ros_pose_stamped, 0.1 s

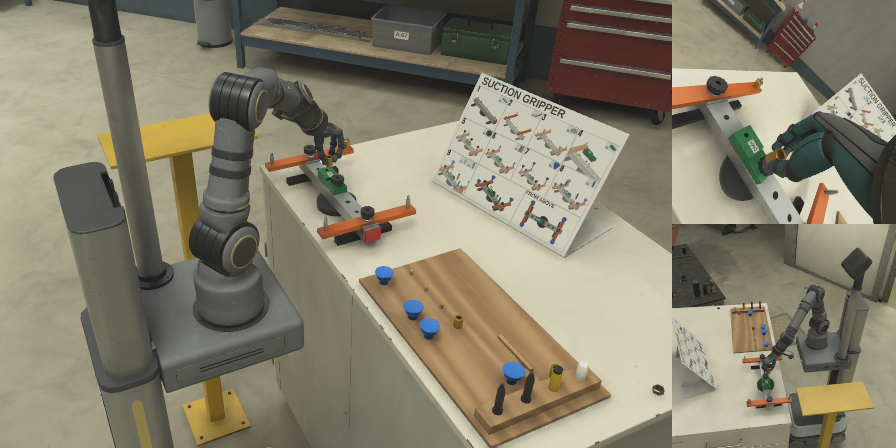R 410 298 1036, 0 0 -100, 96 27 0, 11, tips 12 27 104, 20 50 106, 5 51 105. Base. Camera -215 -1050 1885, 35 74 -57, 90 -43 1
pose: {position: {x: 0.4100, y: 0.2982, z: 1.0356}, orientation: {x: 0.605, y: 0.796, z: -0.002, w: 0.001}}
gripper: {position: 0.0109}
thumb: {thumb_x: 0.0119, thumb_y: 0.0271, thumb_z: 0.1045}
index: {index_x: 0.0205, index_y: 0.0500, index_z: 0.1057}
middle: {middle_x: 0.0049, middle_y: 0.0513, middle_z: 0.1055}
base: {forward: 0.0000, left: 0.0000, turn_left: 0.000}

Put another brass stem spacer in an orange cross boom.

pose: {position: {x: 0.3759, y: 0.3590, z: 1.0391}, orientation: {x: 0.615, y: 0.789, z: 0.002, w: 0.000}}
gripper: {position: 0.0000}
thumb: {thumb_x: 0.0132, thumb_y: 0.0360, thumb_z: 0.1021}
index: {index_x: 0.0191, index_y: 0.0449, index_z: 0.1041}
middle: {middle_x: 0.0049, middle_y: 0.0477, middle_z: 0.1040}
